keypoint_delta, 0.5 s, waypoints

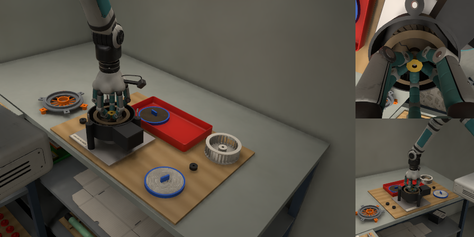R -172 536 858, 0 100 0, -90 0 -43, 21, tips 0 -18 146, 18 -6 146, 11 15 146, -12 16 146, -18 -6 146. Base. Camera 652, 4 53 84, 100 -7 0

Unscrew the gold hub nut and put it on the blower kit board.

R500499499476500505524500494t500511494i485506491m491487491r511489492l516503492 B500500500
